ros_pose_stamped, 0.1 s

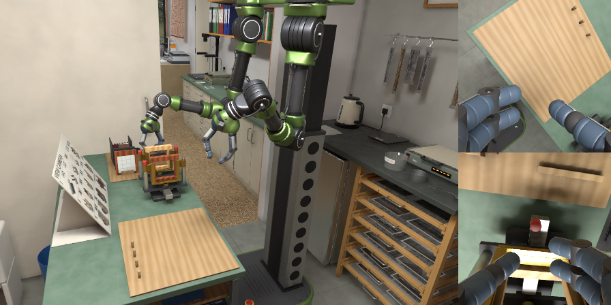R 543 -214 1027, -4 12 -99, -97 -23 1, 27, tips 0 -22 146, 12 22 147, -12 21 147. L 432 328 1199, 26 1 -97, 74 -64 19, 25, tips 0 22 145, 12 -21 147, -12 -21 147. Base. Camera 779 1222 1605, -37 -85 -38, -92 39 4
right_pose: {position: {x: 0.5427, y: -0.2138, z: 1.0271}, orientation: {x: -0.782, y: 0.619, z: 0.053, w: 0.035}}
right_gripper: {position: 0.0266}
right_thumb: {thumb_x: 0.0000, thumb_y: -0.0223, thumb_z: 0.1456}
right_index: {index_x: 0.0115, index_y: 0.0216, index_z: 0.1471}
right_middle: {middle_x: -0.0115, middle_y: 0.0212, middle_z: 0.1469}
left_pose: {position: {x: 0.4317, y: 0.3281, z: 1.1986}, orientation: {x: 0.899, y: 0.419, z: 0.119, w: 0.052}}
left_gripper: {position: 0.0253}
left_thumb: {thumb_x: 0.0000, thumb_y: 0.0218, thumb_z: 0.1452}
left_index: {index_x: 0.0115, index_y: -0.0206, index_z: 0.1465}
left_middle: {middle_x: -0.0115, middle_y: -0.0206, middle_z: 0.1469}
base: {forward: 0.0000, left: 0.0000, turn_left: 0.000}

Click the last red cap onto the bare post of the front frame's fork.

right_pose: {position: {x: 0.5418, y: -0.2127, z: 0.9814}, orientation: {x: -0.782, y: 0.620, z: 0.052, w: 0.036}}
right_gripper: {position: 0.0267}
right_thumb: {thumb_x: 0.0000, thumb_y: -0.0226, thumb_z: 0.1459}
right_index: {index_x: 0.0115, index_y: 0.0217, index_z: 0.1471}
right_middle: {middle_x: -0.0115, middle_y: 0.0210, middle_z: 0.1469}
left_pose: {position: {x: 0.4318, y: 0.3281, z: 1.1985}, orientation: {x: 0.899, y: 0.419, z: 0.119, w: 0.052}}
left_gripper: {position: 0.0255}
left_thumb: {thumb_x: 0.0000, thumb_y: 0.0212, thumb_z: 0.1451}
left_index: {index_x: 0.0115, index_y: -0.0199, index_z: 0.1466}
left_middle: {middle_x: -0.0115, middle_y: -0.0199, middle_z: 0.1469}
base: {forward: 0.0000, left: 0.0002, turn_left: 0.000}
